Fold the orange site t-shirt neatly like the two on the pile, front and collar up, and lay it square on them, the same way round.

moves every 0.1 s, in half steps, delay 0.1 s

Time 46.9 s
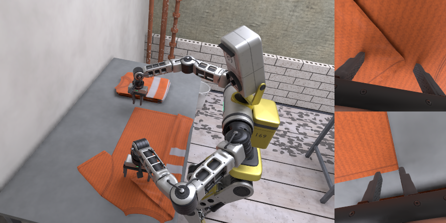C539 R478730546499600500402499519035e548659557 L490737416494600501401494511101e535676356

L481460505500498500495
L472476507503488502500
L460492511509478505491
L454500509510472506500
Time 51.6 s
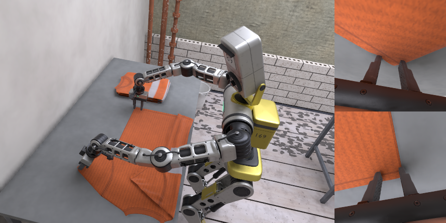C539 R479740546499600499402500519035e548664557 L423739429452587510480500402036e516681399

R500504500 L500506500
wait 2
R500504500500500500496 L500506500500500500494
R503504499500500500490
R506504499500500500490
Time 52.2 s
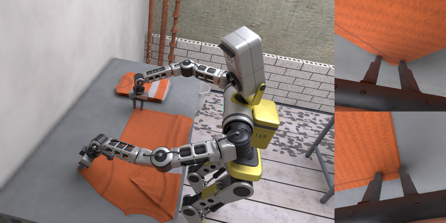C539 R479740546499600500402499519035e548665556 L423739430452587510480500402036e516681399

R504504500 L501506498499500497490
R504504500 L501506498499500497490
R506504499501502498494
R506504499
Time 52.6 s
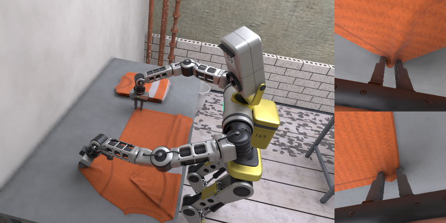C539 R480740545499600500402499519019e548664557 L423739430452587510480501402020e516681399

R506504499498500499497 L501506498498500499495
R506504499
R506504499500500500496 L501506498498500499496
R506504499
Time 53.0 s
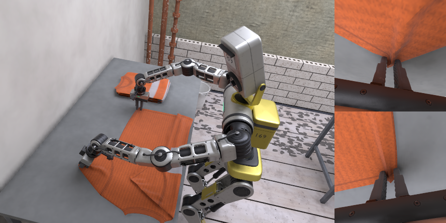C539 R481740545500600499402500520012e549664558 L423739430452587510480500402012e516681399

R504504500500500500494 L501506498500500500494
R507504500500500500494 L501506498500500500494
R510504499
hold
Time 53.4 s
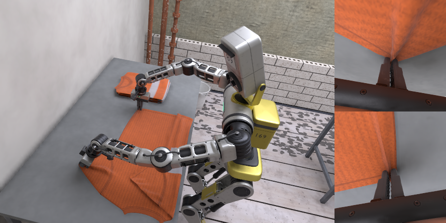C539 R482740545499600500402499520005e550664559 L423739430452587511480501402004e516681399

R504504500
R502504501499500497490
R502504501
hold
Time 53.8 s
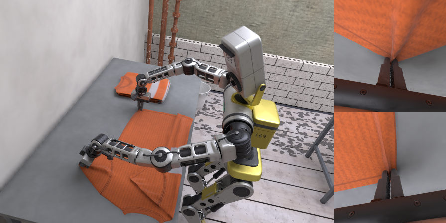C539 R483740545500600499402500519005e550663560 L423739430452587510480501402004e516681399

hold
R504494500501500503500 L510484495
R507484500501500506500e511478516 L523464493e502488447
R510478499501500506500 L529450492
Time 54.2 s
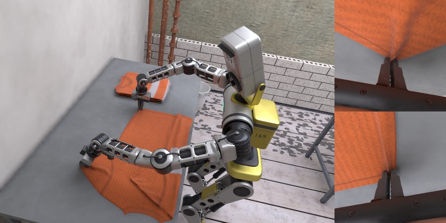C539 R483740545499600500402499519004e551663561 L424738430452587510480500402004e517681397

R511478497500500504500 L529450494
R510482499501500506500 L530454493
R508484498501500506500 L532454494
R511484497501500506500 L535456493
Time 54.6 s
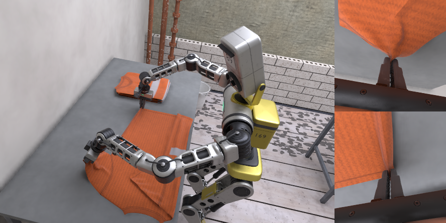C539 R486735544494600501402494519005e554659565 L431726428452587510480500402004e518678385

R511484497501500506500 L534458495
R512484500501500506500 L535458493
R510484499501500506500 L535460493
R513488498500500507500 L536462491
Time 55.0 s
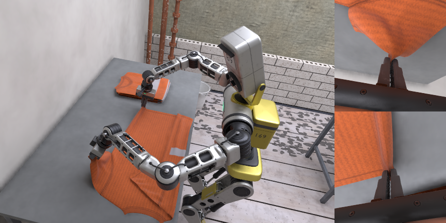C539 R488732544490599502402490519005e557656568 L439717426452587510480500402004e521676377

R514488497500500507500 L537464492
R513488498500500507500 L539464494
R514488497501502506500 L542464493
R515488498501500506500 L543462491
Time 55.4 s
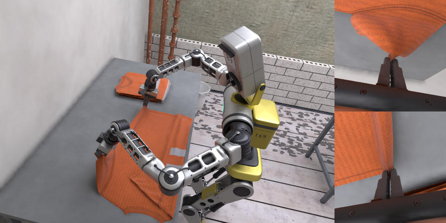C539 R491729543484599502403484519004e561654571 L447709425452587510480500402004e523674370

R515486498500500507500 L546462491
R515488498502500508500 L547462492
R517490496502500508500 L548464490e514478473
R517488496502500508500 L548466490
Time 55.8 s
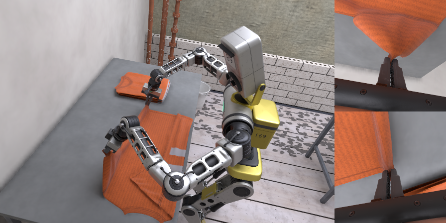C539 R494726543479598504404479519004e565652574 L457701423452587510480500402004e527671364

R518488497500500507500 L551468489
R518492497501500506500 L550472491
R518494497503500507500 L550478491
R517496496502500508500 L547486492
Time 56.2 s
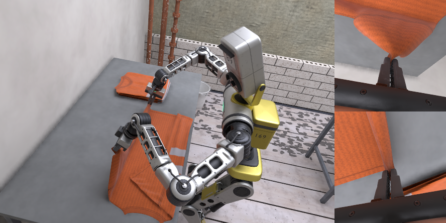C539 R498724542474596505405474519004e570651577 L468694421452587510480500402004e531668357

R517498496501500510500 L546492491
R515500498502500508500 L543498491
R515502498502500508500 L543506491499498497500
R515504498502500508500e515494507 L545516492
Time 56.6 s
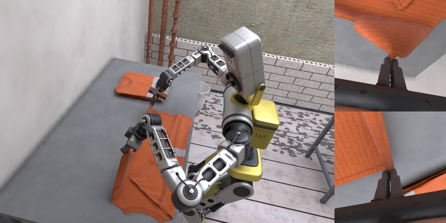C539 R501724541468594506407467518004e574651580 L477693419452587510480500402004e535667353

R515506498501500510500e515496507 L543522491499500497500
R514506497501500510500e517504510 L543526491
R517510496502500508500 L542530493500500496500
R515510498502500508500 L541536495499500494500
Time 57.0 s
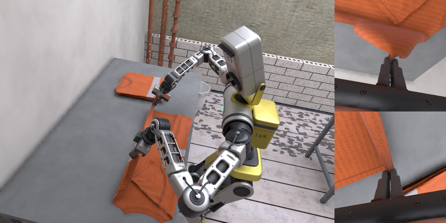C539 R504725541462592507409462518004e577651581 L485697417453588509480500402004e540667348

R514510497503500511500 L539538491499500494500
R514510497501500510500 L539538491499500494500
R515510498501500510500 L539538494499500494500
R513510498502500508500 L536536494500500493500
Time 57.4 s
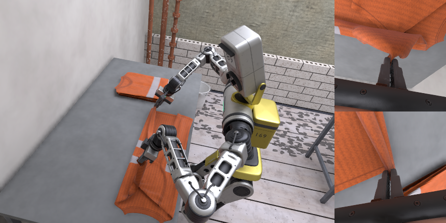C539 R508727540455589508413454517004e580653583 L495706415457590509480500402004e545667345

R511510497502500508500 L532532494500500493500
R508506498 L522520495
L508508498
hold
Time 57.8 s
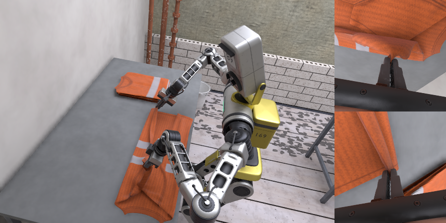C539 R510729540451587509415450517004e582655584 L501711414460591508481501402004e549668342

hold
hold
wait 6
R507506500501500506500 L514514497498500496500
R513510498502500508500 L526528495498500492500
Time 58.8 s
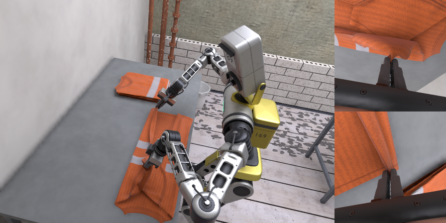C539 R510729540451587509415450517004e582655584 L501711414460591508481501402004e549668342

R517510499501500510500 L532534494497500489500
R517510499501500510500 L532534494497500489500
R517510499502500508500 L532534494497500489500
R517510496502500508500 L533534492499500490500
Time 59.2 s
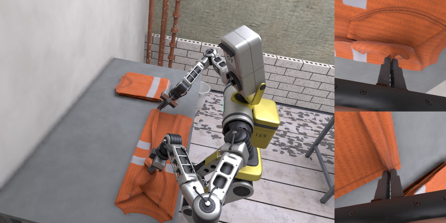C539 R513731539445583510419444516004e586658585 L507718413467594507480500402004e551668342

R515510498503502511500 L530534493499500490500
R517512499503502511500 L530534493497500489500
R517512499502500508500 L532534494497500489500
R515510495502498508500 L532532494497500489500
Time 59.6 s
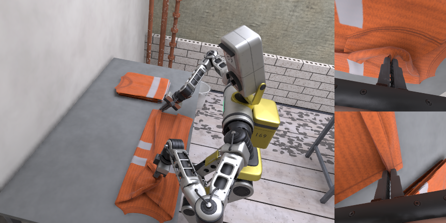C539 R516733539440579512423439516004e588661586 L513725411474596505480500402004e553669341

R513510490499498509500e523534505 L529530494497500489500
R513508494499500509500e542560505 L528528493499500490500
R513504506501502506511e545552504 L522520495500500493516
R510496506e527522502 L513508498499500494500
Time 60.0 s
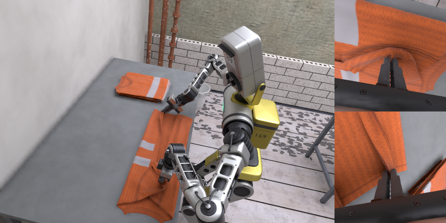C539 R519735537435575512426434515004e593668587 L520732410481598504481500402004e554671340

R508488502502500501526 L507502500499500494536
R511484497 L503498499499500494500
R517480496501500498510 L503488499499500494510
R521474496499500494500 L502476501498500492500
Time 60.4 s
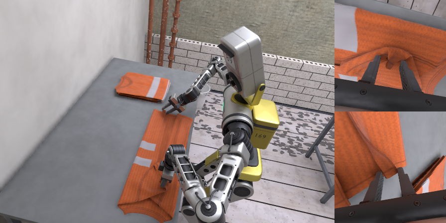C539 R521734538434574513427433515030e597670587 L522733410485599503481500402040e554671340

R517478496 L500476500
R508490498499500497500 L500486500499500497500
R503498499
hold
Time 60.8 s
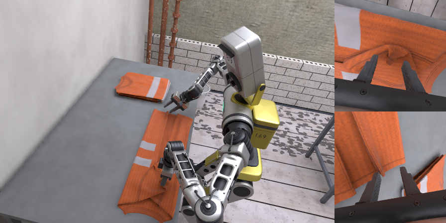C539 R525729537436576512426435515040e600668588 L522729410489599502480500402050e553670341

hold
hold
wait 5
R494502501497500486496 L491500504503514495496
R487502502495500474493 L484500507505528491491
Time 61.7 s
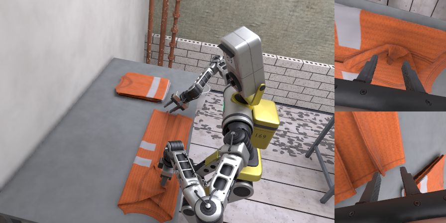C539 R525729537437577512424436515040e599668588 L522729410490599502479500402050e553670341

R483502501494500468500 L480500509505532491500
R486502501494500468497 L482500510505532491495
R485500502494500468500 L482500510506534490500e486500508
R485500502494500468496 L482500510506532490496e483498508
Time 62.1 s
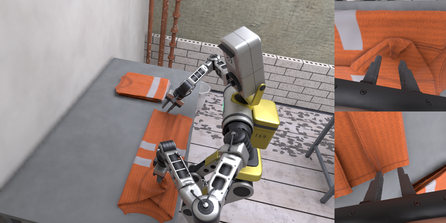C539 R522729538457590508412456518030e593667587 L518729412498600508457506410036e551671342

R486500501494500468500 L483500508505532491500
R488500500494500468497 L483498508505532491495
R487498502494500468500 L483498508506532490500
R486500501494500468496 L482500510506532490495
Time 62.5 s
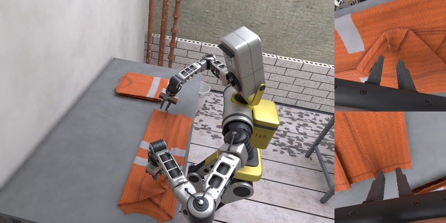C539 R519729538476597505405476519023e584665584 L515729413506599511440513421027e547672344

R486500501493500470500 L483500508505532491500
R487498502494500471497 L483498508505532491496
R487496502496500469500e452490475 L483498508505532491500
R486496501494500468497e451492472 L481500507505532491495
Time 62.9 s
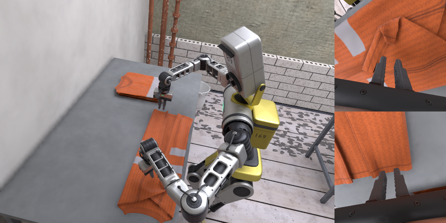C539 R516729538499600500402499520016e575665580 L511728415516598513424521438018e542674348

R486496501494500468500 L482500506505534491500
R487502502494498471500 L484502507505530491500
R493530500497498482500 L490528505503518495500
R498558499 L496554500
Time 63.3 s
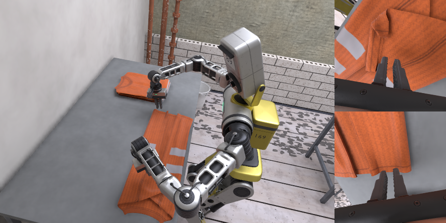C539 R513729538524597495405524518013e565665574 L507729417526596512413529460013e537676353

R502554501 L501552498500502500500
R500534500501500503508 L502532501499500502512
R503516499502502508500 L505514503496500510500
R507506500503502514508 L510504506493500519523
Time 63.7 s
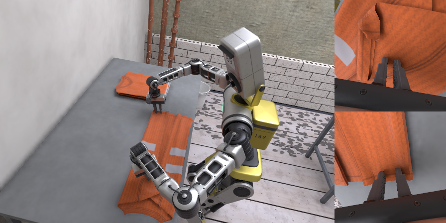C539 R513738538525597495405525518021e563669572 L507738417526596511412529462013e537680354

R510504499503500514500 L513504506493500519500e507488493
R510504499502500513508 L511506505493498515512e506492494
R511504497501500510500 L513504506496498510500
R513504498501500506509 L514504504496500507512
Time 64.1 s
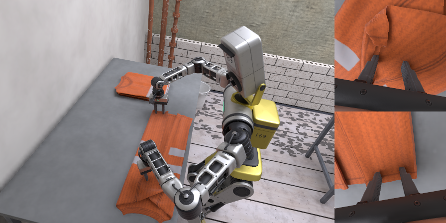C539 R515739538514599497403514519037e567668575 L509738418513599506409514460048e538678353

R512502500501500503500 L514502504497500505500
R510502499500500504508 L514502504497500505511
R511502497500500504500 L515502507498500503500
R510504499501500503508 L513502506499500502512
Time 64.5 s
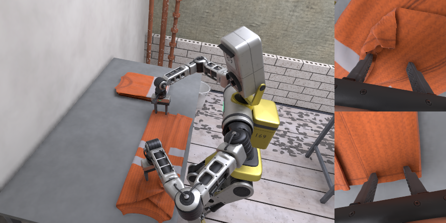C539 R517739538510599497402510519054e570668577 L512738419508600504409509460070e539678352

R510502499502500501500 L513502506499500502500
R510502499501502503508 L514502504499500502511
R513502498 L515502507499500502500
R512502500502500501508 L513502506499500502512
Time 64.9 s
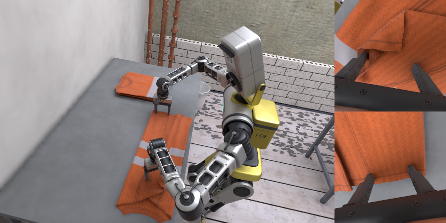C539 R519739537507600498402507520070e572668578 L515738420506600503409507460093e539678352

R511502497 L513502506
R508496498500500500500 L511496505500500500492
R506468499 L508468502
R502442501500502500500 L502442501500502500490
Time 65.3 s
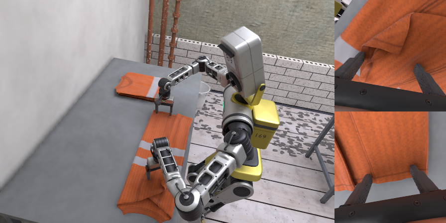C539 R521738537507600498402507519078e574667579 L518737422505600503408506461097e539679352

R497452501500512500500 L493452493500512496485
R493480500500522500495 L488482485500524488474
R491496499502528501500 L485498482501532487500
R493500500502528501497 L485500482501534487483
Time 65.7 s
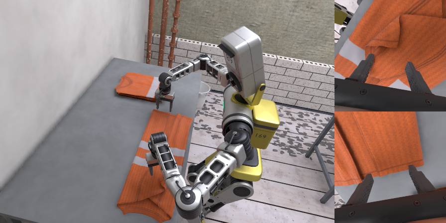C539 R520730537506600498404507527073e574664580 L516729420509600502405509469065e539676352

R494500499502528501500 L486500480501532487500
R493500500500528500500 L485500482501532487482
R493498500500528500500 L486500480501532487500
R493498500502528501495 L486500480500534488483
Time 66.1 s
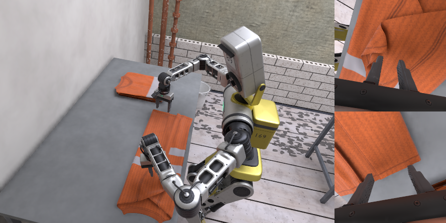C539 R519730537505600498413506549070e574665580 L513729416520598499402520496030e537675353

R491498499502528501500 L486500480500534488500
R491498499502528501497 L485504482502530489500
R493498500500528500500 L490526489502518492500
R493498500500528500500 L498546496
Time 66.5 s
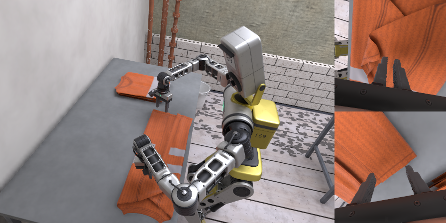C539 R517729537504600498424505564062e573665579 L510730412527596495405528516013e536676355

R493500500502528501500 L500544500
R493500500502528501495 L500530500498500503512
R493498500502528501500 L506514499502500513500
R493498500502528501497 L511506497504500521514
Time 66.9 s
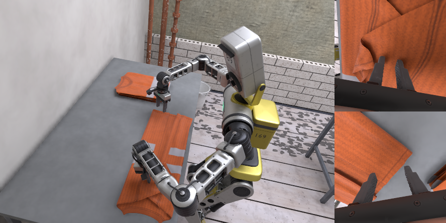C539 R515729537503600497441504581057e573665579 L510738411527596494406528519024e536679356

R493498500502528501500 L515504495505500519500
R491498499500526500500 L515504498503500514513
R491498499500526500500 L518504497503500511500
R493498500502528501495 L515504498502500508512
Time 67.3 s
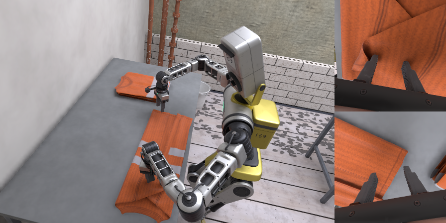C539 R514729537502600497458503591054e572665579 L513738411514599497403514520050e540677351

R493498500502528501500 L517502496501498506500
R493500500502528501497 L515502498501498506512
R493500500502528501500 L517502496
R493498500502528501500e495494497 L514502497501500503513
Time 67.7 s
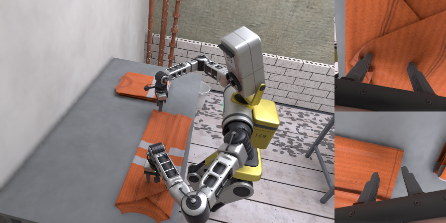C539 R512728537501600498478502598046e571666578 L516738410509600498402509519073e544676348

R493498500500528500500 L514502497
R493498500500528500495 L514502497501500503512
R493500500502528501500 L515502498
R493498500502528501497 L515502498500500500512
